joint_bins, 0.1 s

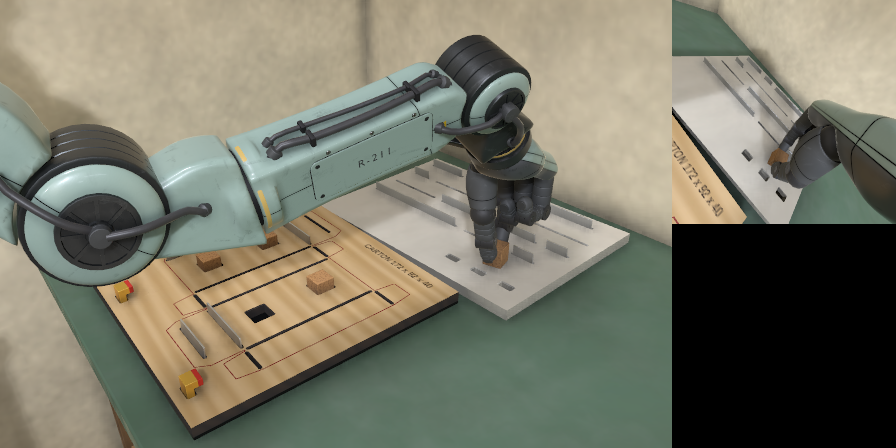R joints 22 38 64 19 -70 -32, 775 -196 45, 0 0 -100, 99 15 0, 10, tips 19 35 149, 21 74 150, 8 52 89, -13 48 79. Torso joints 623. Base. Camera 176 -535 447, 61 63 -48, 70 -72 -5

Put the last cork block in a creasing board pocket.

128 128 128 128 128 128 0 128 129 128 128 127 128 128 128 128 128 128 128 128 128 128 128
